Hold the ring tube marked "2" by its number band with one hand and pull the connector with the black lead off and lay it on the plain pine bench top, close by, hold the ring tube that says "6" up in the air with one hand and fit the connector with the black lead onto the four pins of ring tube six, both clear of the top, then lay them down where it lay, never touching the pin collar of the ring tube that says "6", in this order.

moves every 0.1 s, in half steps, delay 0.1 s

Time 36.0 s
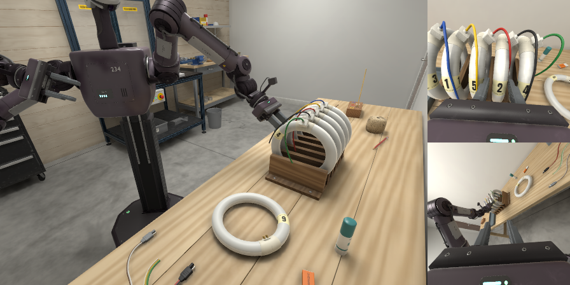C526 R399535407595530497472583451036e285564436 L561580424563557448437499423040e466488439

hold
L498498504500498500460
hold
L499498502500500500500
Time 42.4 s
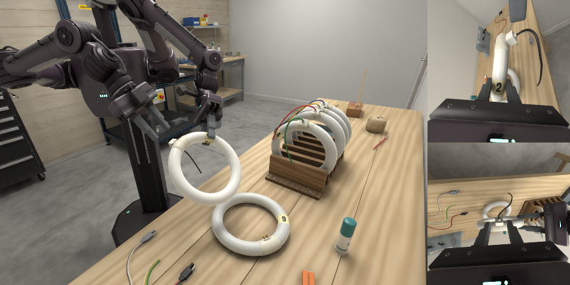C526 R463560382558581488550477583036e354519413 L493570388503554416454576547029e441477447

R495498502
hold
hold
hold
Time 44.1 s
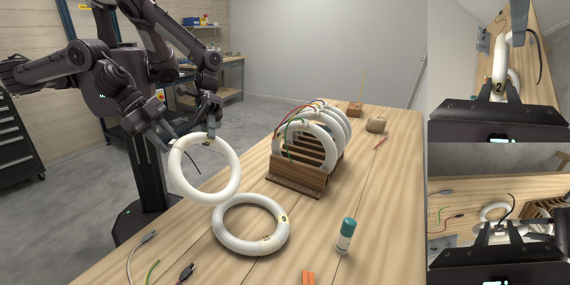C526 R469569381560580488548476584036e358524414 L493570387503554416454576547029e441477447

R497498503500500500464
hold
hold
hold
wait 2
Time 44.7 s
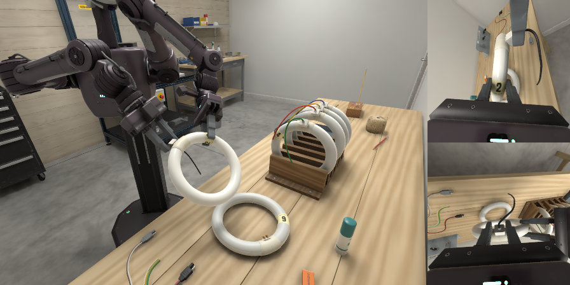C526 R469569381560580489548476584023e358523414 L493570387503554416454576547029e441477447

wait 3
R495500502 L500496504498500499500
R493500501 L503496503
R491500500501502503500 L505496504498498499500
R489500500 L506496505498496499500
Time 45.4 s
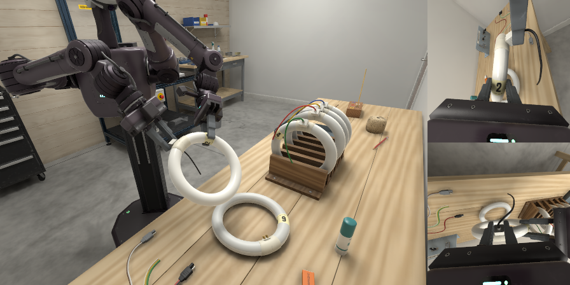C526 R469569381560579489548476584021e358524414 L493570387503554416454576547029e441477447

R487502499 L507494503
R484502497 L509494504
R481502498500502504500 L509494504496494498500
R480502500 L511494505
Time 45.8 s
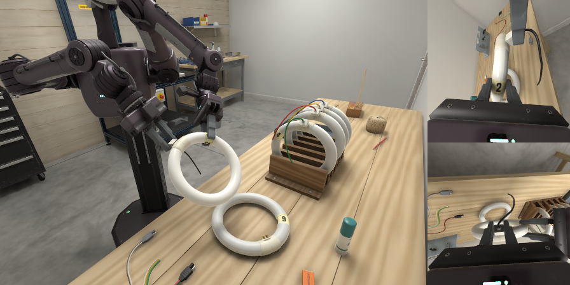C526 R469569381560579489548475584021e358524414 L493570387503554416455576547029e441477447

R480502500
R478502501
R478502501 L505496504
R486498511 L495496502500500500500
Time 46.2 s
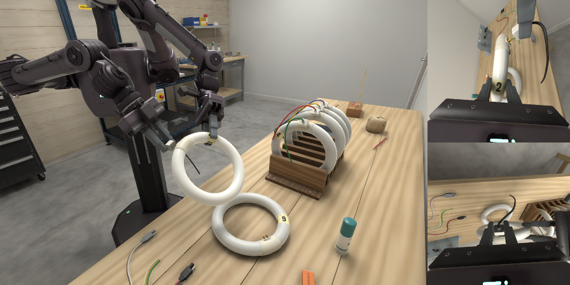C526 R466570381558581489549477584021e356524413 L495569388505553415454576545029e441477447

R491498509
hold
hold
hold
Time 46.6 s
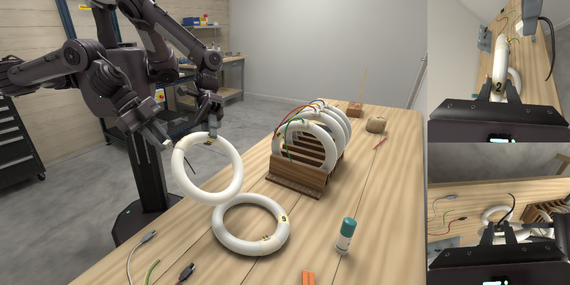C526 R465570382558581489550476584021e355524413 L495569388505553416454576545029e441477447

hold
L495498502
L495496502
R497498503
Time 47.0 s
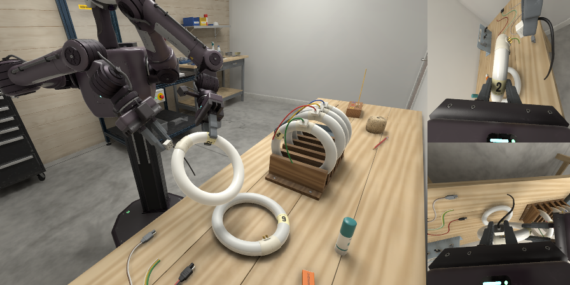C526 R465570382558581489550476584021e355524413 L494569388505553416454576545029e440477447

hold
hold
hold
hold
R493496506498498499500 L503494512501498503500
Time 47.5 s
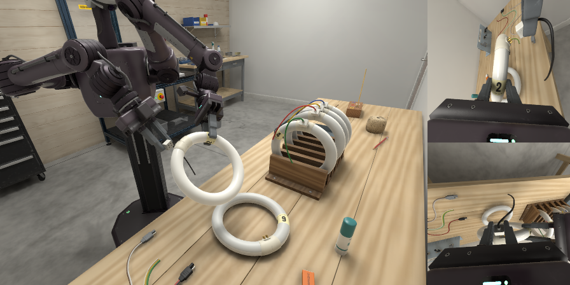C526 R465570382558581489550476584021e355524413 L494569388505553416454576545029e440477447

R488494508496496498500 L510488526504494506500
R482492512492492499500 L523482547506488511500
R477490516487486501500 L532476565509482515500
R478488514482482501500 L541470580512478518500e504474535
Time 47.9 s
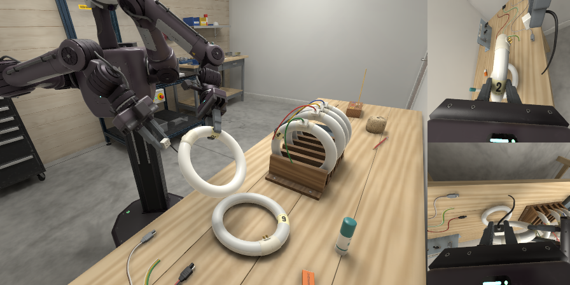C526 R462569384559580488545480587021e351524412 L498567395507557418446571545029e441475449

R481488509480478500500 L544466588514476522500e504474539
R489490506478476501500 L547466591514474524500e508476536
R495492502477474503500 L548466589514474522500e510480531
R498492499475474502500 L550466590514474522500e511482529
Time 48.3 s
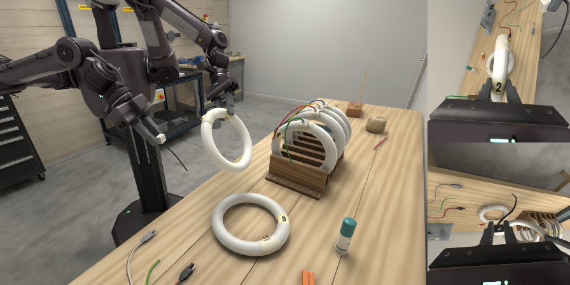C526 R459567385560578485530495595021e346523411 L508560414511567427427556540029e442469458

R498492499475474502500 L549466592516474523500e516484529
R497490501475476502500 L547466591516474523500e520486529
R497490501475476502500 L547466591514474522500e525486528
R498492499475474502500 L545466590514474522500e527488527
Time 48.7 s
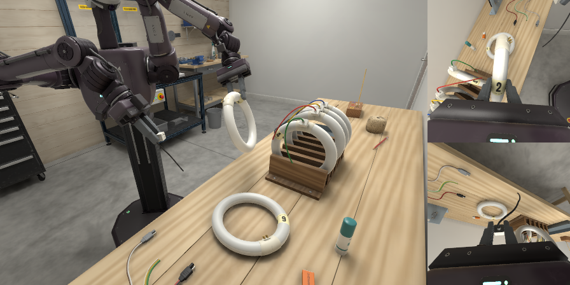C526 R459566385562577483513512598021e344520411 L518554431512577437414539532029e445465465

R498490499475474502500 L543466585514474522500e528490526
R498490499474474499500 L538468567513472519500
R497492501474474499500e490486502 L531472549511470516500e514502498
R498490499475474502500 L519476526510468513500e503508477
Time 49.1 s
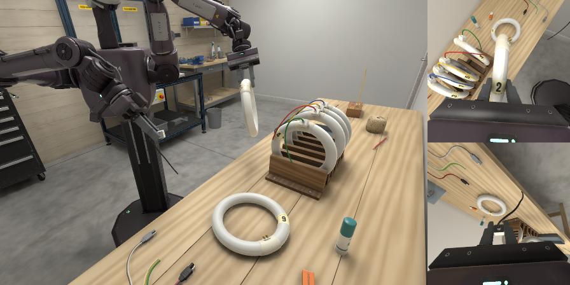C526 R460564384565573480491533594021e341518411 L529547450510585449403520514029e451463471

R498492499475474502500 L513480506508466512500
R500492500475476502500 L509480495507466510500
R502492501472476503500 L505482494505466509500
R503494503472476503500 L505482494505464509500
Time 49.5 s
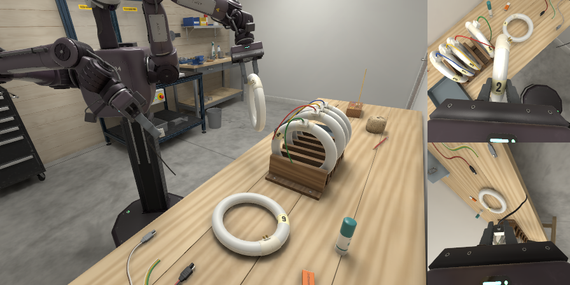C526 R460562384567571479473550582021e339515412 L532543450514589458401511489029e449464467

R504496502472478503500 L507482494505464509500
R504494500472478505500 L507482494507466510500e492514473
R504496500472478505500 L505482494507466510500e496516470
R506496501472478505500 L506484492505466509500e495508482
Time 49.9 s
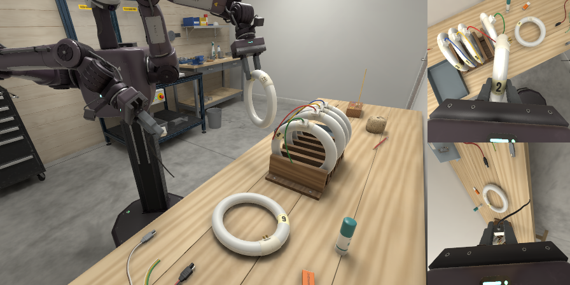C526 R462562384569568476457565563021e339512413 L534539449518593467407505463029e446466464

R504496502472478505500 L503482493505466509500e496502494
R503494503472476503500 L504480495507464510500e497500497
R504494502472476503500 L502482495507464510500e503500499
R504494500472478505500 L506486492504466506500e504500500
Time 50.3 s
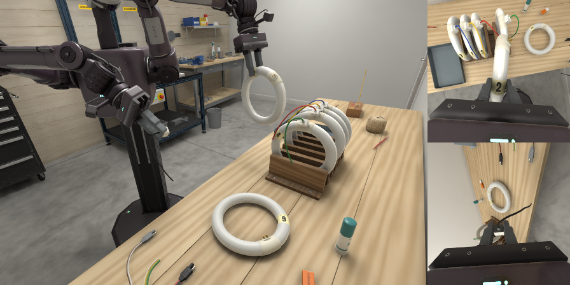C526 R463561383571565474446574539021e339509413 L535536447519595477420501439029e445467462

R506496501472478505500 L509494491503470503500
R505496502472478505500 L514508489496476498500
R504496502472478505500 L519526482489484491500
R504496502472480505500 L524546476482490481500
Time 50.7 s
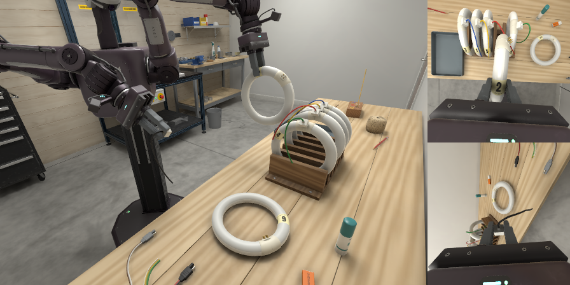C526 R465561383573563472438578512021e340507414 L538537444522596480435499424029e445467461

R504496500472480505500 L529558474480496476500
R504494500471480507500 L531562474479500473500
R504494500471482507500e511482509 L534564473477500472500
R505496502469482506500 L533564475477500472500
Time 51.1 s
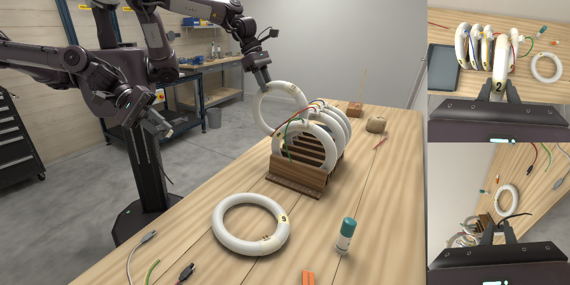C526 R466560383574560471435575489021e341504416 L544548438537588469437499422029e445472454

R505496502469480506500 L532562477479500473500
R504496502471482507500 L531558474481500474500e538522473
R503494499471482507500 L529558474482500477500
R504494500471482507500 L527556475481502478500
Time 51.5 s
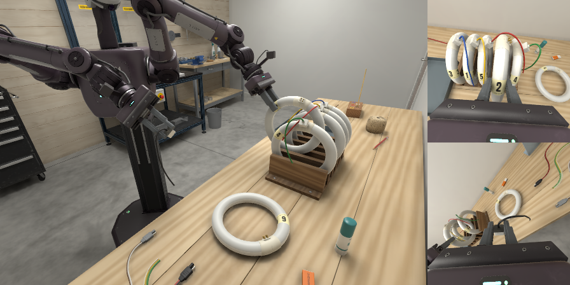C526 R468559383576557468435566463021e343501417 L552563432553573457437500422029e451476447

R504496500471482507500 L525552478482502481500
R504496502471480507500 L522544481487502485500
R503496503471480507500 L516534483491500490500
R504494502473484506500 L509526489495500496500
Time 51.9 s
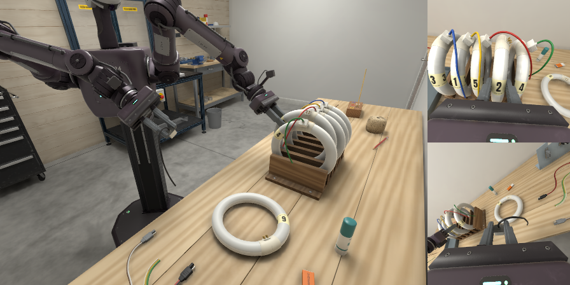C526 R470559382578554467439551440021e344498419 L559575427562559449437499422029e461483442

R502494501476486505500 L506518492
R501496503483490503500 L504510495
R500498504490494502500 L501508498
R499498502496496500500
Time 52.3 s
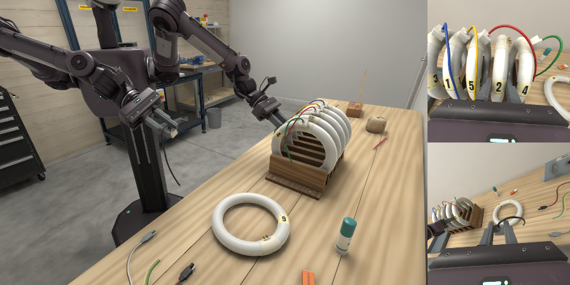C526 R471558382579551466444536425021e345496420 L561579424564556448437499422029e465487440

hold
hold
hold
hold
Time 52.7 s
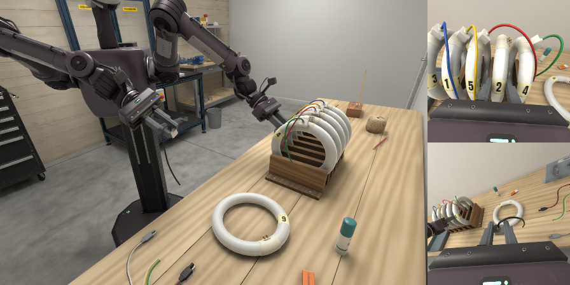C526 R471558382580550466445536424021e345496420 L561580424564556448437499422029e465487440

hold
hold
hold
hold
L497498501498500499500
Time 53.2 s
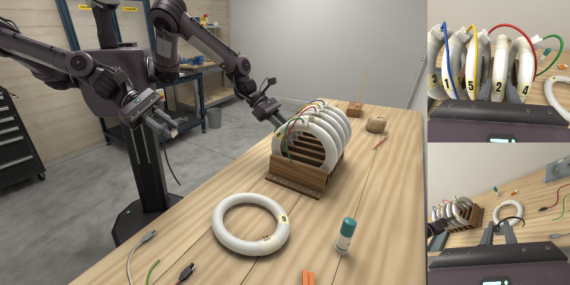C526 R471558382579550466445536424021e345496420 L561580424564556448437499422029e465487440

hold
L499496502
hold
L499498502502500501511
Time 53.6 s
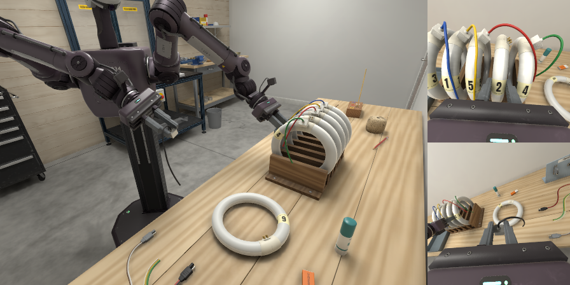C526 R471558382579551466445536424021e345496420 L561580424565556448437499422029e465487440

L497500503
L497502503501500503500
hold
hold
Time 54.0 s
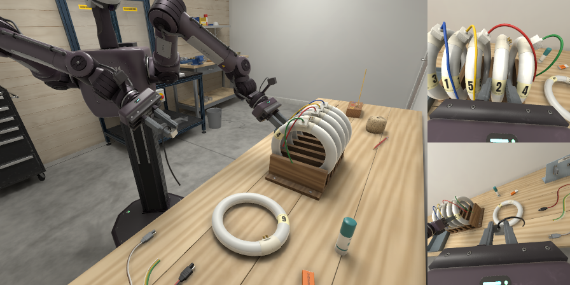C526 R471558382579550466445536424021e345496420 L561580424564556448437500422029e465487440

hold
R497498503497500501500 L496496505
R498498504 L490490509
R500498504495498502500 L484484512
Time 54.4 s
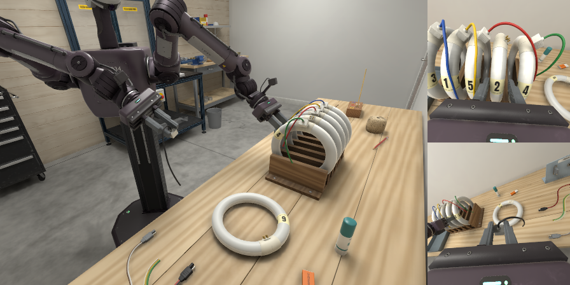C526 R471558382579551466445535424021e346496420 L561580424564557448437499422040e465487440

R503498503490494502500 L474476519500502500500
R507498503486492502500 L463466519502504501500
R509500504483492503500 L454456510504506506500
R509500504482492505500 L447448492507510510505
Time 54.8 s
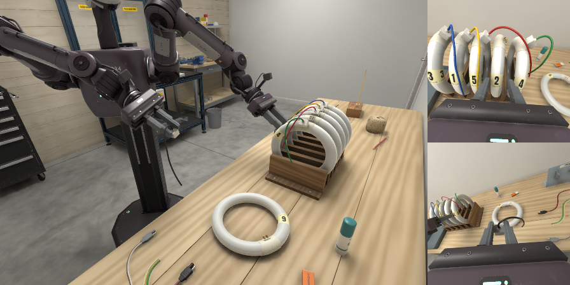C526 R472558382580550466447529420021e347496421 L556576427563558448436499423040e461484441

R509500504481492504500 L443444470510514513500
R510500502481492504500 L445444451511516516500e440476522
R512500503482490505500 L453450438510514517500e449486517
R511498505482490505500 L463458426508508517500e457500503
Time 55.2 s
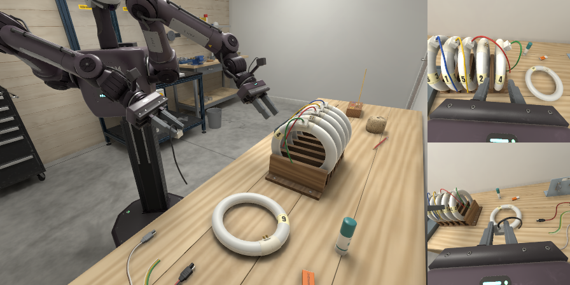C526 R475559383580548464452515414021e351495422 L544564421552567446429498429040e447477446

R509500504483492503500 L472466415507502514500e466510492
R507500503486494502500 L480472408506496511500e477514488
R503500503490496502500 L483478405505494509500e487516485
R501498503495498502500 L486478408503494508500
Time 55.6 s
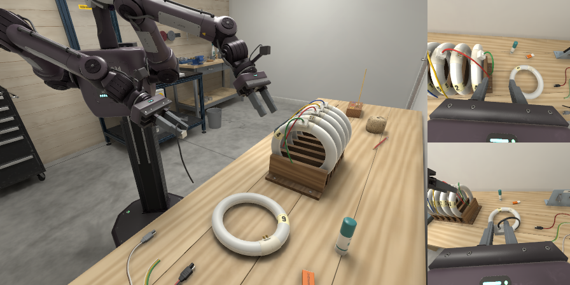C526 R477559383581546463457503410021e354494424 L539557406543574449428494431045e438478445

L486478417503494508500
R498498504 L489482432503494508500
L490488454502496505500
L494492475
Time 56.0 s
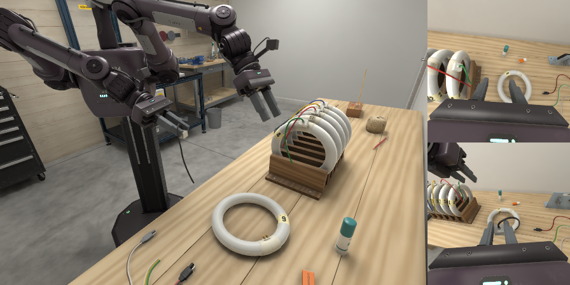C526 R478559383581546463458500409021e355494424 L536553384540579454432491427045e439481443

L495494491
hold
hold
hold
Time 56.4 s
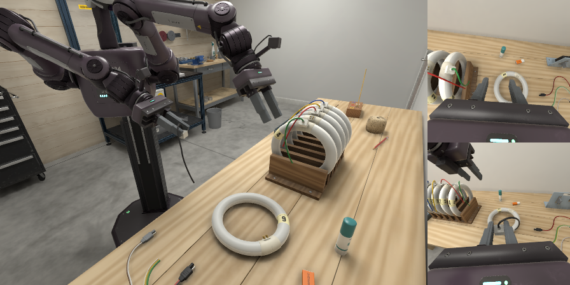C526 R478559383581546463458500409021e355494424 L535552380540580454433491426045e439482442

R497500501 L497500501
R497508501e503512499 L497508501e507510499
R497522503e504528500 L499522502e507524499
R498536504e503542499 L498536504e506540496
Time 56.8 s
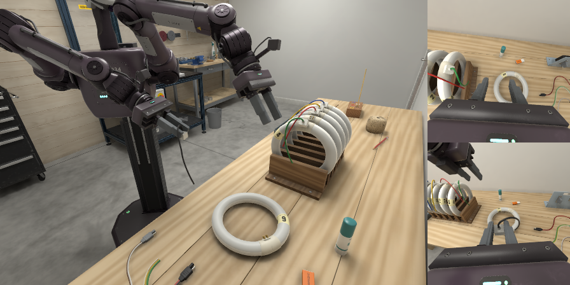C526 R478560383581546463458500409021e355494424 L535553380540580454433491426045e439482442

R497548501e504550495 L499546502e505548494
R497550501e504550495 L497548501e505548494
R497542501e503546497 L497542503e504544495
R497536503e503542499 L497536503e503542497
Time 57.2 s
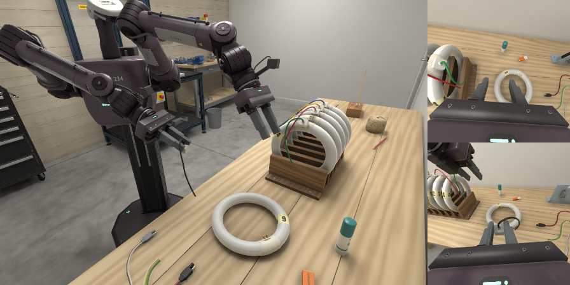C526 R478572383581546463458500409021e355504424 L535564380540580454433491426045e440491442

R497536503e501544498 L498536504e503542497
R498538504e502546496 L498536504e503544497
R499538502e503546499 L497538503e504544495
R497536501e503544499 L497538501e503542497
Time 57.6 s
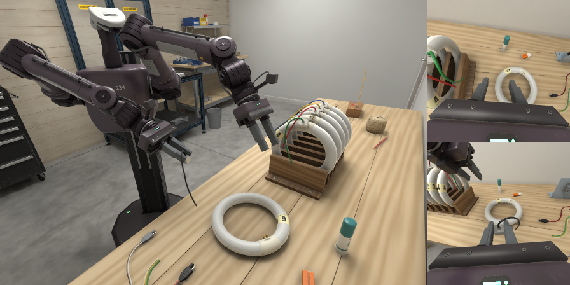C526 R478581383581546463458500409021e355513424 L535573380540580454433491426045e439500442

R497532501e500540500 L497532501e505540498
R497522503e499534502 L497520501e504536502
hold
L498498504
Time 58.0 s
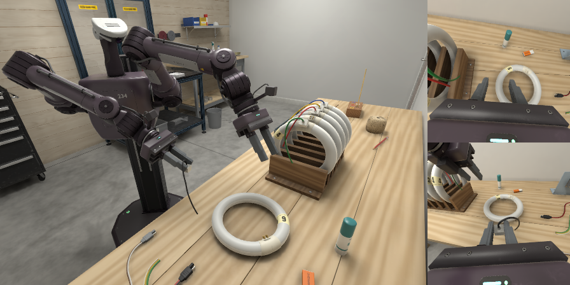C526 R478587383581546463458500409021e355521424 L535579380540580454433491426045e439508442

hold
hold
hold
R504506506500496500500
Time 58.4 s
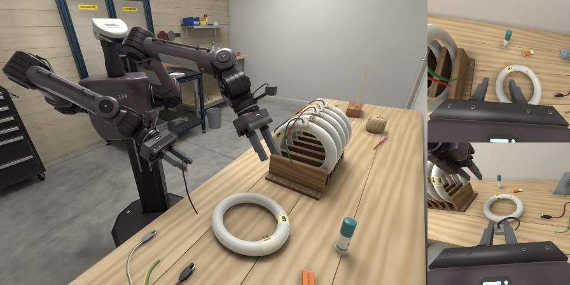C526 R478587383581546463458500409021e355521424 L535579380540580454433491426045e439509442

R510514513500494500500
R518526519500492500500
R527536527500490500500e518544479
R535546535500486500500e520560474
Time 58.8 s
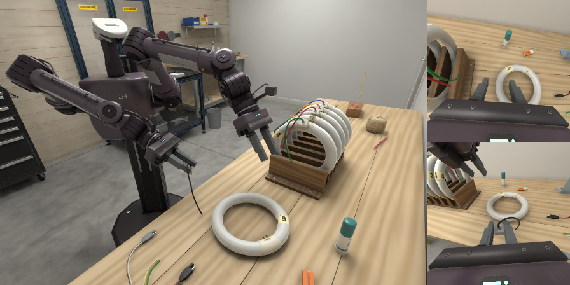C526 R481591386582546467463500407021e357523424 L535579380540580454433491426045e440509442

R539554539500482500500e525566478
R542552543500480500500e529566484
R541544545500482500500e526568485
R540536548500482500500e523568488
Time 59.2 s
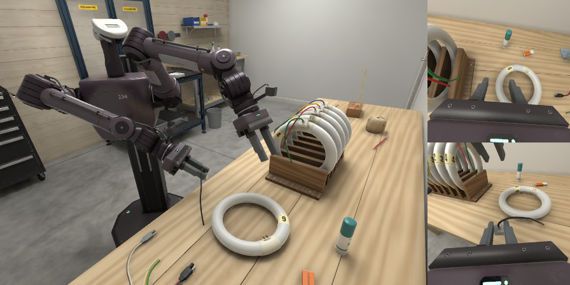C526 R491603394586547478475500403021e362536419 L535580380540580454433491426045e439509442

R538532548500480500500e526558496
R534528546500482500500e528550501
R530524540500486500500e527546503
R523522532500490500500e522536505
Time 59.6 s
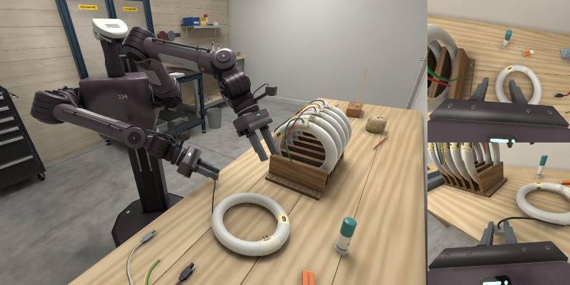C526 R500610404588547490489500401021e367548418 L535579380540580454433491426045e439509442

R514520522500494500500e515530505
R508516512e508532501
R502510505e504526500
R498506504
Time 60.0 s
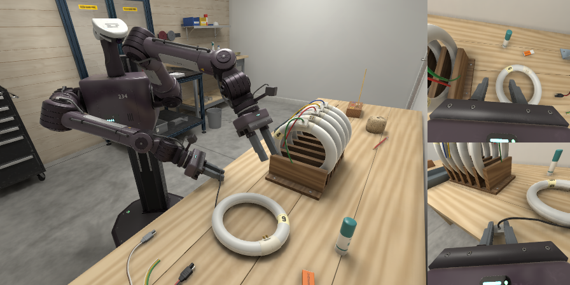C526 R503614408588547494493500400021e370555418 L535580380540580454433491426045e439509442

hold
hold
R497504503
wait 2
R497502501500498500515
R497500501
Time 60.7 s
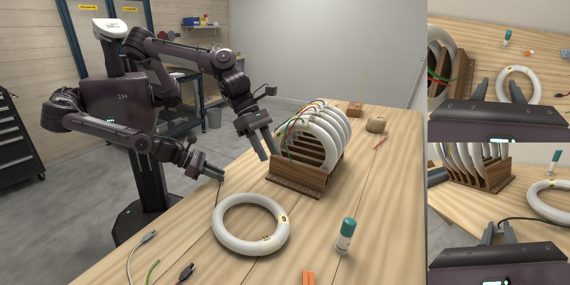C526 R503614408588547493493500400021e370557418 L535579380540580454433491426045e439509442

R495498502
R488494503
R479488504
R472484503
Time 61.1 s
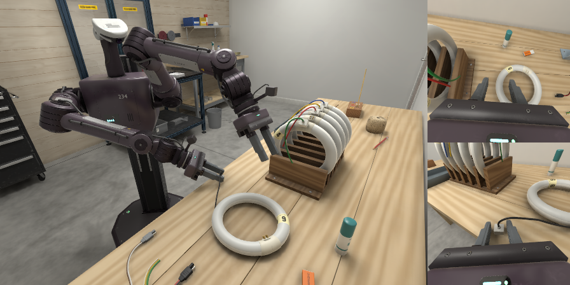C526 R502614408588547494493500400036e369556418 L536580380540580454433491426045e439509442

R470482504
R472484503
R479488504
R488492503
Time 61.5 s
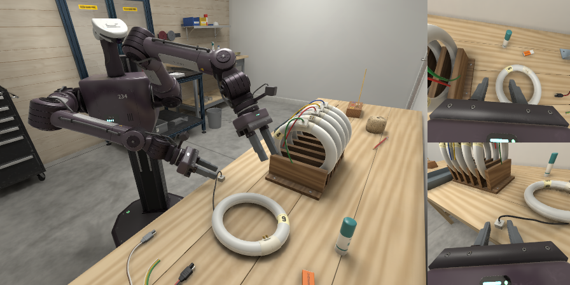C526 R496611409588547494493500400036e363553415 L535579380540580454433491426045e439509442

R494496504
hold
R497498501
hold
